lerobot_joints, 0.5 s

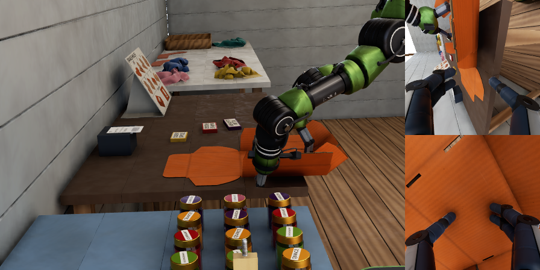R joints -41 9 71 -40 -71 -98, 463 30 799, 0 0 -100, -86 51 1, 61, tips 0 -39 145, 12 39 147, -12 38 147. L joints 27 29 43 24 -76 -122, 581 294 865, 9 -89 -46, 9 46 -88, 60, tips 0 39 145, 12 -38 147, -12 -38 147. Torso joints 738. Base. Camera 655 1639 1326, 5 -96 -27, -100 -4 -5
{"right_j1.pos": -41.3, "right_j2.pos": 9.5, "right_j3.pos": 71.1, "right_j4.pos": -39.8, "right_j5.pos": -71.0, "right_j6.pos": -98.1, "right_grip.pos": 48, "right_thumb_x.pos": 0.0, "right_thumb_y.pos": -39.2, "right_thumb_z.pos": 145.3, "right_index_x.pos": 11.5, "right_index_y.pos": 38.7, "right_index_z.pos": 146.5, "right_middle_x.pos": -11.5, "right_middle_y.pos": 38.4, "right_middle_z.pos": 146.5, "left_j1.pos": 26.5, "left_j2.pos": 29.2, "left_j3.pos": 42.8, "left_j4.pos": 24.2, "left_j5.pos": -76.4, "left_j6.pos": -122.4, "left_grip.pos": 48, "left_thumb_x.pos": 0.0, "left_thumb_y.pos": 39.0, "left_thumb_z.pos": 145.3, "left_index_x.pos": 11.5, "left_index_y.pos": -38.2, "left_index_z.pos": 146.6, "left_middle_x.pos": -11.5, "left_middle_y.pos": -38.1, "left_middle_z.pos": 146.6, "t1.pos": 737.9, "forward.pos": 0.0, "left.pos": 0.0, "turn_left.pos": 0.0}

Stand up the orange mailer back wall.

{"right_j1.pos": -41.1, "right_j2.pos": 9.8, "right_j3.pos": 68.8, "right_j4.pos": -39.6, "right_j5.pos": -69.5, "right_j6.pos": -97.2, "right_grip.pos": 45, "right_thumb_x.pos": 0.0, "right_thumb_y.pos": -38.4, "right_thumb_z.pos": 145.7, "right_index_x.pos": 11.5, "right_index_y.pos": 34.7, "right_index_z.pos": 147.5, "right_middle_x.pos": -11.5, "right_middle_y.pos": 37.4, "right_middle_z.pos": 146.4, "left_j1.pos": 10.0, "left_j2.pos": 28.3, "left_j3.pos": 45.9, "left_j4.pos": 18.0, "left_j5.pos": -66.2, "left_j6.pos": -103.5, "left_grip.pos": 48, "left_thumb_x.pos": 0.0, "left_thumb_y.pos": 38.3, "left_thumb_z.pos": 145.0, "left_index_x.pos": 11.5, "left_index_y.pos": -38.1, "left_index_z.pos": 146.5, "left_middle_x.pos": -11.5, "left_middle_y.pos": -37.6, "left_middle_z.pos": 146.8, "t1.pos": 736.8, "forward.pos": 0.0, "left.pos": 0.1, "turn_left.pos": 0.0}
